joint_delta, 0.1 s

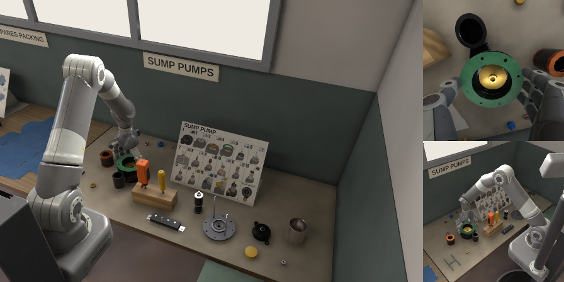R joints -14 41 4 101 -14 43 -60, 595 165 92, 1 1 -100, 37 93 1, 130, tips 0 -81 175, 30 67 178, 0 73 178, -30 66 178. Torso joints 786. Base. Camera -296 -571 1029, 76 28 -59, 37 -93 4

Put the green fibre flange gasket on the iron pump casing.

R499499499501500499501485t500516503i500492501m500493501r500490501 B500500500
